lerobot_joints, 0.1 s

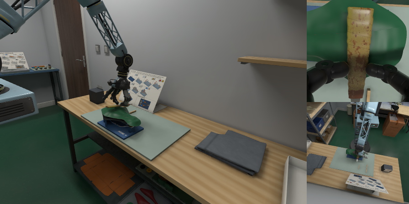R joints -5 43 -12 109 11 41 -96, 633 -52 131, -19 0 -98, 13 99 -3, 25, tips 0 -26 158, 30 126 156, 0 23 161, -30 127 155. Torso joints 584. Base. Camera -36 -726 514, 79 50 -36, 55 -84 4
{"j1.pos": -4.7, "j2.pos": 42.8, "j3.pos": -12.0, "j4.pos": 108.9, "j5.pos": 10.9, "j6.pos": 40.5, "j7.pos": -96.5, "grip.pos": 17, "thumb_x.pos": 0.0, "thumb_y.pos": -25.9, "thumb_z.pos": 157.7, "index_x.pos": 30.3, "index_y.pos": 125.8, "index_z.pos": 155.6, "middle_x.pos": 0.0, "middle_y.pos": 22.8, "middle_z.pos": 160.5, "ring_x.pos": -30.3, "ring_y.pos": 126.6, "ring_z.pos": 155.2, "t1.pos": 583.5, "forward.pos": 0.0, "left.pos": 0.0, "turn_left.pos": 0.0}

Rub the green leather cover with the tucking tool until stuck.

{"j1.pos": -3.2, "j2.pos": 46.8, "j3.pos": -11.6, "j4.pos": 101.5, "j5.pos": 10.4, "j6.pos": 49.4, "j7.pos": -96.6, "grip.pos": 7, "thumb_x.pos": 0.0, "thumb_y.pos": -19.1, "thumb_z.pos": 155.0, "index_x.pos": 30.3, "index_y.pos": 125.9, "index_z.pos": 155.5, "middle_x.pos": 0.0, "middle_y.pos": 9.7, "middle_z.pos": 154.4, "ring_x.pos": -30.3, "ring_y.pos": 126.8, "ring_z.pos": 155.5, "t1.pos": 583.7, "forward.pos": 0.0, "left.pos": 0.0, "turn_left.pos": 0.0}
